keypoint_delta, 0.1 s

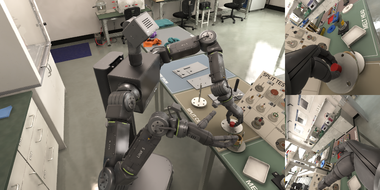R 217 444 404, 92 -4 40, 40 27 -88, 81, tips 13 -10 103, 18 89 104, 3 90 105, -11 90 102, -24 88 86. L 406 728 675, 0 100 1, -81 -1 59, 16, tips 13 -25 104, 20 -54 105, 6 -53 105, -8 -35 47, -18 -35 43. Base. Camera 852, -5 60 80, 100 8 0

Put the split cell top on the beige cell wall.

R499500500500500500501499500 L515499460517500493488499505t503473489i498513495m499513494r500500500l500501501 B500500500
